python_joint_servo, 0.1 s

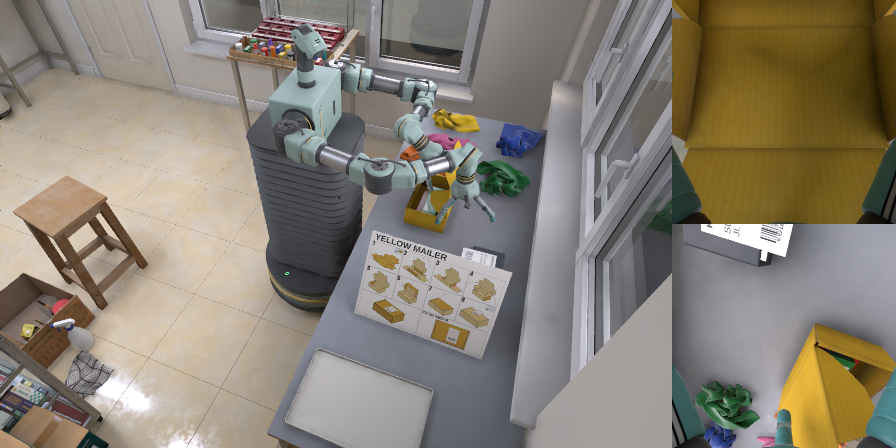R joints 92 20 -88 59 117 -105 -92, 662 -159 924, 15 -1 -99, -96 26 -14, 142, tips 0 -102 132, 89 52 133, -89 51 133. L joints 81 15 -86 111 70 -116 66, 584 -8 952, 78 -5 -63, -25 89 -39, 142, tips 0 102 133, 88 -51 134, -89 -52 133. Torso joints 308. Base. Camera 650 -1278 2036, -26 61 -75, 93 36 -3
right.servo_j([1.599, 0.344, -1.531, 1.038, 2.049, -1.837, -1.606])
right.gripper.move(0.142)
right.move_thumb(0.000, -0.102, 0.132)
right.move_index(0.089, 0.052, 0.133)
right.move_middle(-0.089, 0.051, 0.133)
left.servo_j([1.418, 0.267, -1.495, 1.946, 1.220, -2.020, 1.145])
left.gripper.move(0.142)
left.move_thumb(0.000, 0.102, 0.133)
left.move_index(0.088, -0.051, 0.134)
left.move_middle(-0.089, -0.052, 0.133)
torso.move(0.308)
base.move(0.000, 0.000, 0.000)

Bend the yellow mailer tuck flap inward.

right.servo_j([1.597, 0.340, -1.529, 1.025, 2.048, -1.838, -1.613])
right.move_thumb(0.000, -0.103, 0.132)
right.move_middle(-0.089, 0.052, 0.133)
left.servo_j([1.297, 0.270, -1.586, 1.896, 0.878, -1.896, 1.124])
left.move_middle(-0.088, -0.051, 0.134)
